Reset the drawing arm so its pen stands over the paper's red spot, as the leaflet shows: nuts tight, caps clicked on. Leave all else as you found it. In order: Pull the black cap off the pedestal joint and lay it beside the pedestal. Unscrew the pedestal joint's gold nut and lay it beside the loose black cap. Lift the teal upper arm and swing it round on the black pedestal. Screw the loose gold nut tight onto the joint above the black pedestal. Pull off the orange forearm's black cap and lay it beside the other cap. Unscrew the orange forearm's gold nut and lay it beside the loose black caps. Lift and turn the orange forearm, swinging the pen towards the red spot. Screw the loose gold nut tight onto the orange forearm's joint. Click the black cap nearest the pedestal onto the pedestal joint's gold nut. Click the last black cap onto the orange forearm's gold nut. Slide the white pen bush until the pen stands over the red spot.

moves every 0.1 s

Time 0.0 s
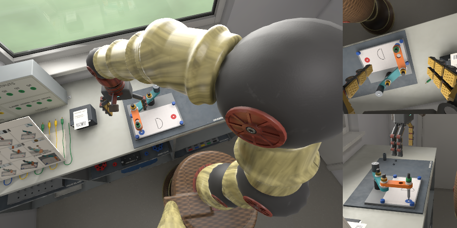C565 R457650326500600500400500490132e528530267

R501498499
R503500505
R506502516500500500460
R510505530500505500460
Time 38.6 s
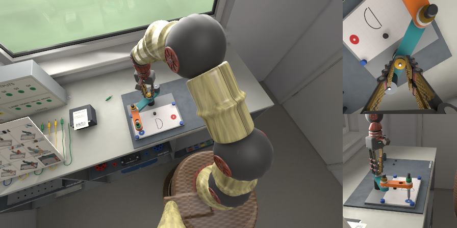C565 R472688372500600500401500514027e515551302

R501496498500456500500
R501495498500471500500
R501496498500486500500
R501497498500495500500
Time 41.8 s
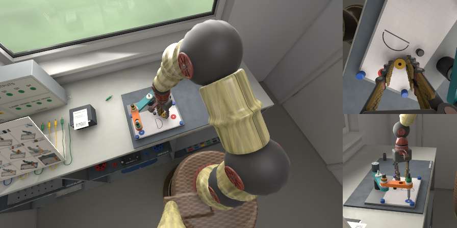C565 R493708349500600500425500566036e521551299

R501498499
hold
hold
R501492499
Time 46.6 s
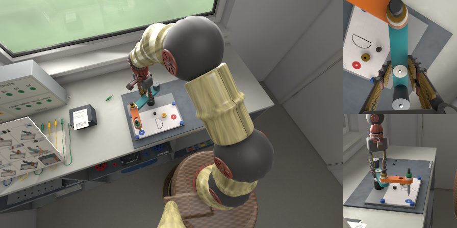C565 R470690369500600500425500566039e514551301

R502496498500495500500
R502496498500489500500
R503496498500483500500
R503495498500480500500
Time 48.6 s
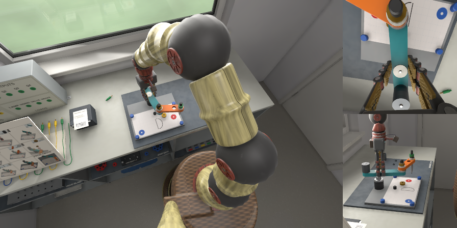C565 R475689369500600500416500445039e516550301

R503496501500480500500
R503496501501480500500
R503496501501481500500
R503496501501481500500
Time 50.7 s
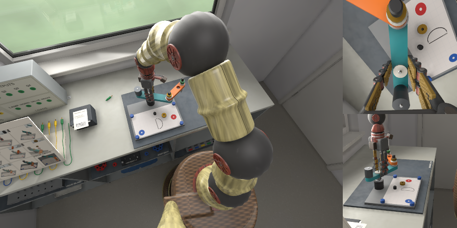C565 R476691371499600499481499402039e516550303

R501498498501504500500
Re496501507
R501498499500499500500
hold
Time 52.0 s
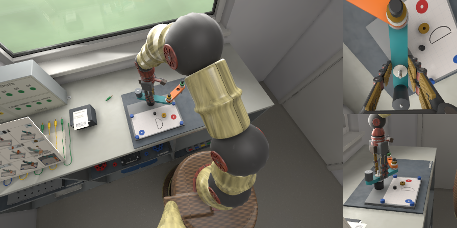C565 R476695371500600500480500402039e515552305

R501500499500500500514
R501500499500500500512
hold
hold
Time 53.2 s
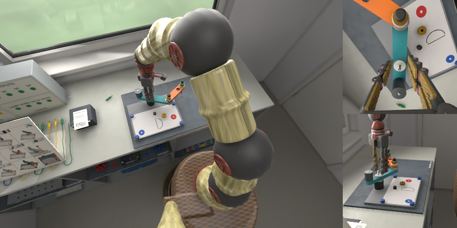C565 R476686371499600500489500401043e517548301

R510480488500479500500
R519490477500479500500
R527495468500479500500
R532499462500479500500
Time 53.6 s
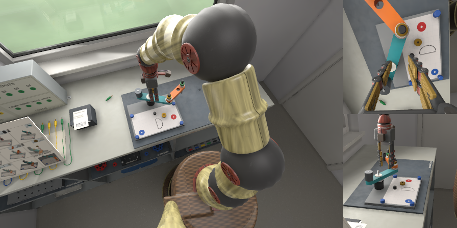C565 R481681365500600500514500401043e523542293

R531499462499479500500
R525505469499480499500
R519513477500480499500
R511524486500479499500
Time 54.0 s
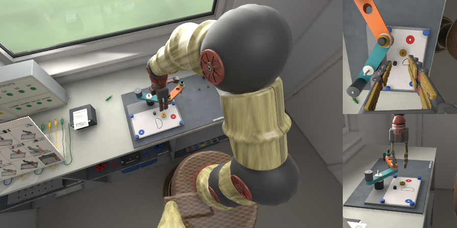C565 R491683351500600500545500411043e527539287

R506531493500479500500
R503531497499479500500
R502525499500480500500
R501513499500486500500
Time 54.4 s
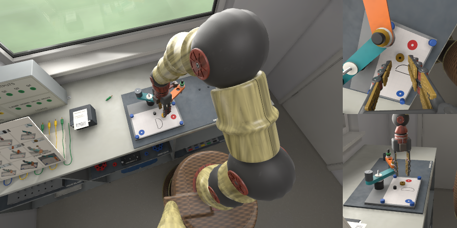C565 R493694349500600499566499425043e524543292

R501504498
R501498499
hold
hold
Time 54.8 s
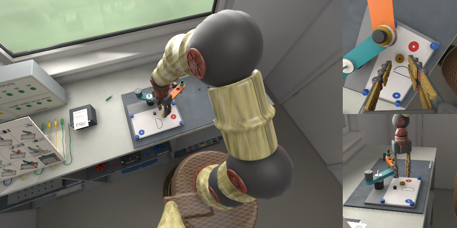C565 R493697349500600499573499431043e524544293

R501512499501492500500
R501525499501485500476
R501530498500487500500
R500522499
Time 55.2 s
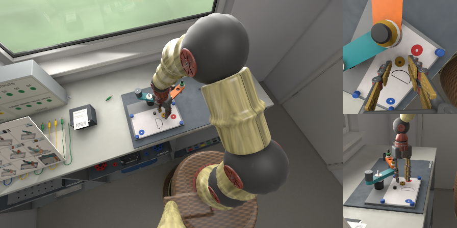C565 R493704349500600500581500441043e521548298

R501511498
hold
hold
hold
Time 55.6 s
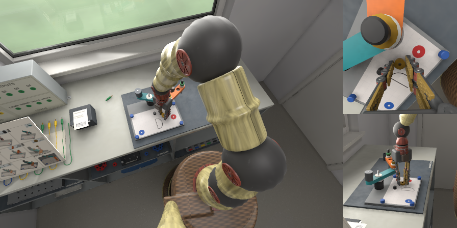C565 R493708348500600500582500443028e520550300

hold
hold
hold
hold
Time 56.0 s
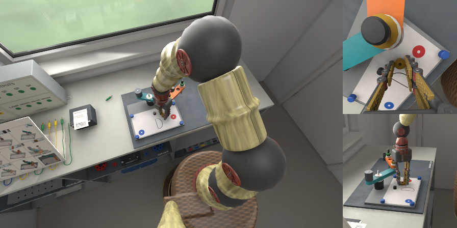C565 R493708348500600500582500443027e520550300

R501487499
R501474499
R501457499500499500490
R502450498499498500500
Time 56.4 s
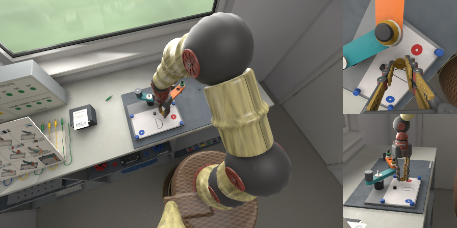C565 R493700348500600500582500443027e523545294

R501447500500497500500
R500452501500497500500
R496461504499497500500
R491471510499497500500
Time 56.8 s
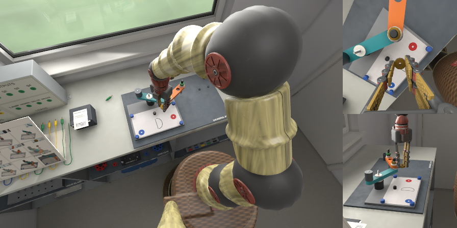C565 R492681350500600501584501446027e529537284

R482484519499497500500
R474492528500496500500
R468497534500497500500
R466498536500497500500
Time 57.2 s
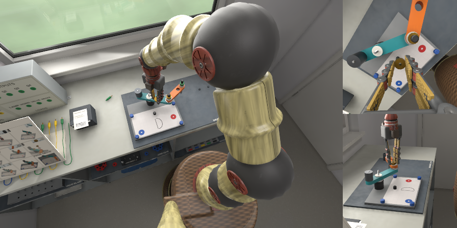C565 R483677360500600499587499450027e524540290

R470500532501497501500
R476504526501497501500
R485507516501497501500
R492509508501497501500
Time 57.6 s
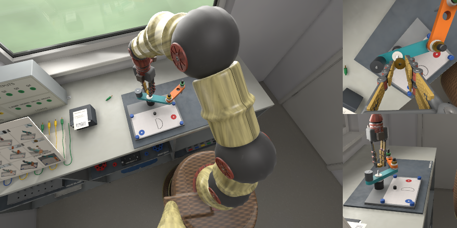C565 R473679371501600499589499454027e517546299

R498507502
hold
hold
hold
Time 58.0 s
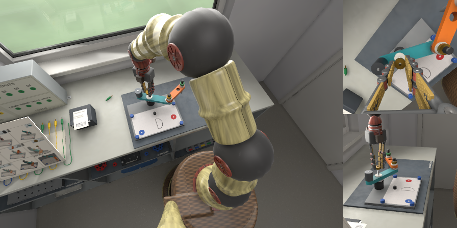C565 R472681372500600500589500455027e516547300

hold
R502501501493500503500
R503503503487500506500
R503504504489500506500
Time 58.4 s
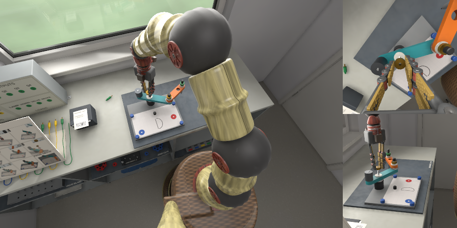C565 R472682373497600492589499455027e517549305

R502504502
R502501497
R501500494
R499500495502500499500
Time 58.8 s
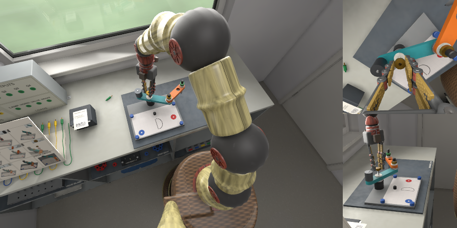C565 R472683372494599488589500455027e517550306

R498499498503500498500
R499501497505500497500
R501501497507500497500
R501501498
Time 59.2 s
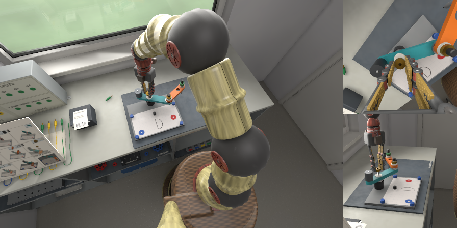C565 R472684372498600495589499455027e516549303

R501498498502500500500
hold
hold
R501503499501500499500
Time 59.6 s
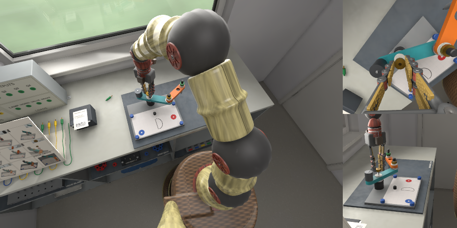C565 R472684372498600497589500455027e516549303

R501508498503501498500
R501511498503508498500
R501508499501517500500
R501504499500534500500
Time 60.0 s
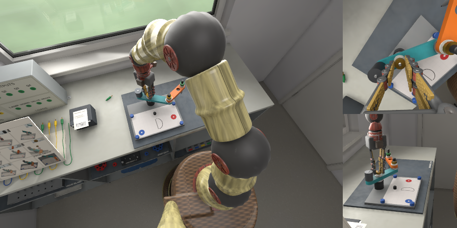C565 R472688372500600500584500446027e514550303

R501501499500548500500
R501501498500556500500
R501501498500558500500
R501501498500558500500
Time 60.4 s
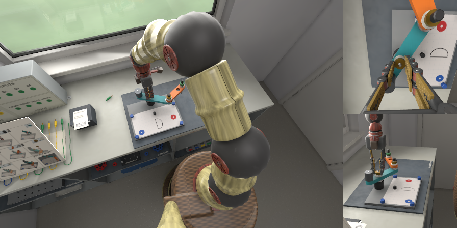C565 R472688372500600500538500408027e514550303

R501501498500558500500
R501501498500558501500
R501501498500558500500
R501500498500558500500
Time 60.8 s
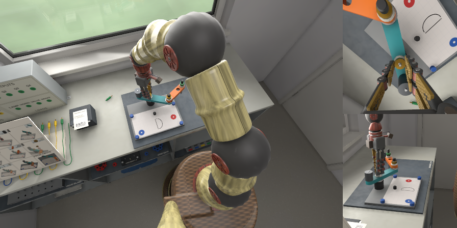C565 R472688372500600500461500408027e514550303

R501500497500558500500
R501500497500558500500
R501500497500558500500
R501500497500558500500
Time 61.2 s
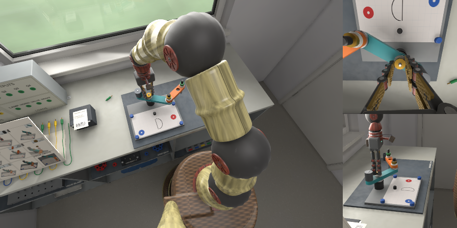C565 R472688372500600500404500473027e514550303

R500500497500558500500
R500500498500558500500
R500500498500559500500
R500500498500559500500
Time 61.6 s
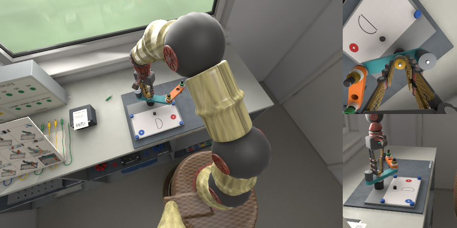C565 R472688372500600500409500541027e514550303

R500500498500558500500
R500500498500558500500
R500500498500558500500
R500500498500558501500
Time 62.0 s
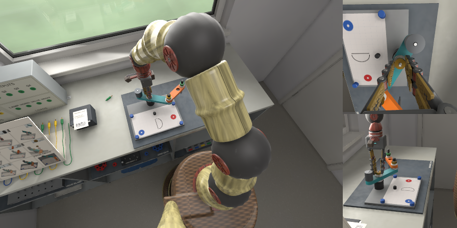C565 R472688372501600500475500597027e514551303

R500500499500558501500
R500500499500558500500
R500499499500556500500
R500497499500544500500
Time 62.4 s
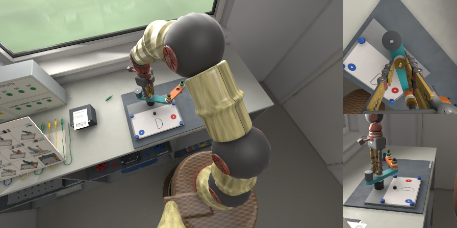C565 R472688372501600500551500586027e514551303

R500494499500529501500
R500494499500515501500
hold
hold
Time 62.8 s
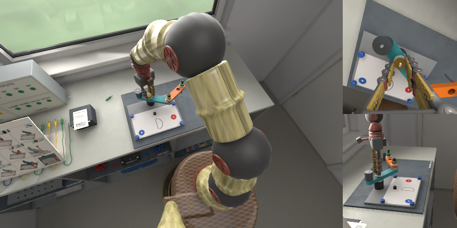C565 R472688371501600500572500570027e515550302

hold
R500496499
R500498499500500500514
R500499499500500500509
hold
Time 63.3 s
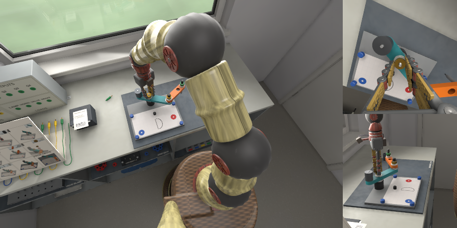C565 R472689371501600500572499569028e514551303

Re497499506
hold
R502498500
R502498499500496501500
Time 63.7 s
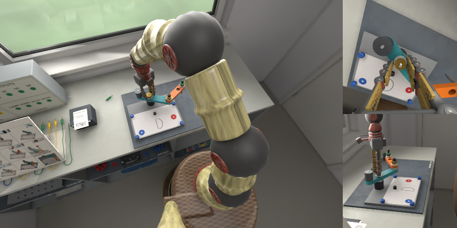C565 R472689372501600500572500569036e514550304

R502498499500477501500
R502498499500455500500
R501498499500442500500
R500498499500440500500
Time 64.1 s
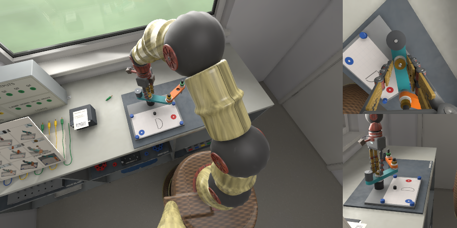C565 R472689372500600500519500598036e514550304

R501498499500440500500
R502498499500440500500
R502498499500439501500
R501499499500439501500
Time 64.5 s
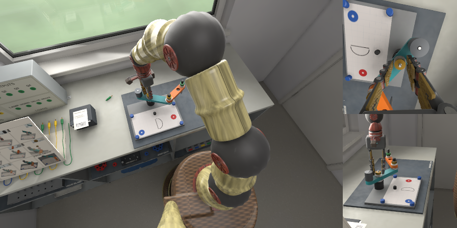C565 R472688372500600500440500580036e514550303

R501499499500440500500
R501499499500440500500
R501498499500440500500
R501498499500440500500
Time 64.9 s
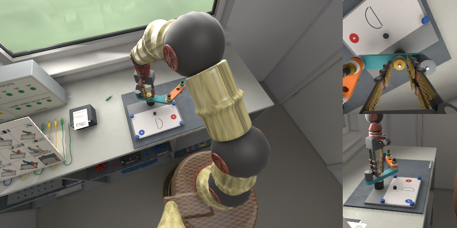C565 R472689372500600500400500510036e514550303

R501498499500439500500
R501498499500439501500
R501498499500440501500
R502498499500440500500
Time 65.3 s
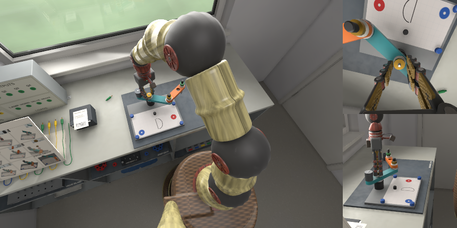C565 R472689372500600500420500440036e515550303

R502498499501440500500
R501498499500439500500
R501498499500440501500
R501498499500440500500
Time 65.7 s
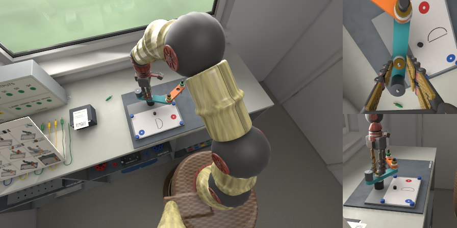C565 R472688372500600500490500400036e514550303

R501498500501440501500
R500498499500439500500
R501498499500439500500
R501498499500439500500
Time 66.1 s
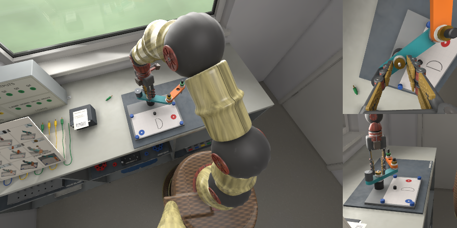C565 R472688372500600500575499434036e514551303

R501498499500440501500
R501498499500440501483
R501498499500440501500
R501498499501443501500
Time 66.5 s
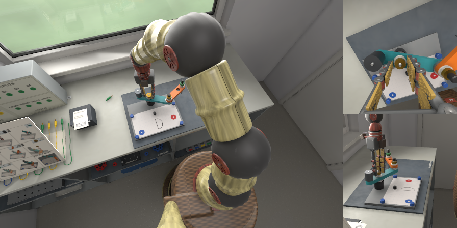C565 R472688372500600499599500511036e514551303

R501499499501463500500
R502499499500484500500
R501498499
hold
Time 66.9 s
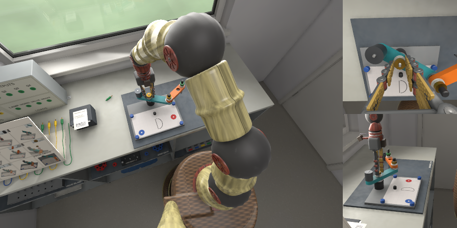C565 R472689372500600499594500534028e514551303

hold
hold
hold
R501498499500524500500
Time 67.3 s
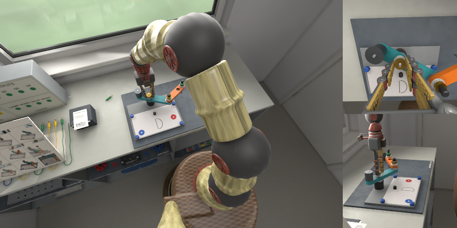C565 R472689372500600500594500533027e514551303

R501498499500547500500
R501498499500560500500
R501498498500560500500
R501498498500560500500
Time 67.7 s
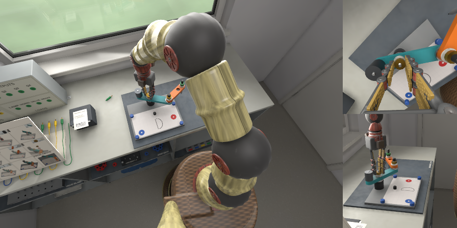C565 R472689372500600500589500454027e515551303

R501498498500561500500
R501498498500561500500
R501498498500561500500
R501498498499560500500
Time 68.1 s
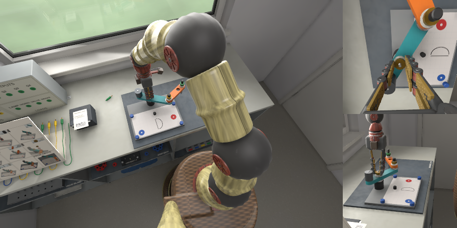C565 R472689372500600501525501403027e515550303

R501498498499560500500
R501498498499560500500
R501498498499561500500
R501498498499561500500
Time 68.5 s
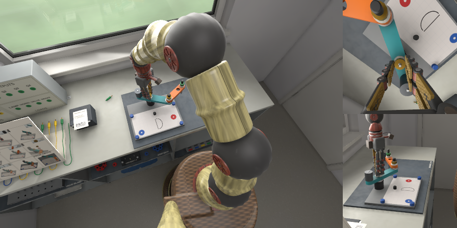C565 R472689372500600500445500417027e514551303

R501498498500560500500
R500498498500560500500
R500498498500560501500
R500498498500561501500
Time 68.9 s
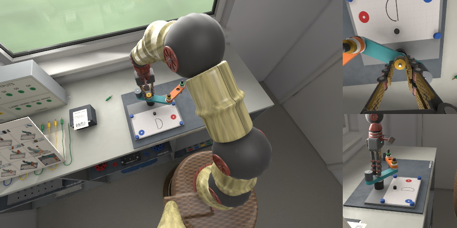C565 R472689372500600501403501474027e514551303

R500498498500561501500
R500498498499561500500
R500498498499560500500
R500498499500560501500
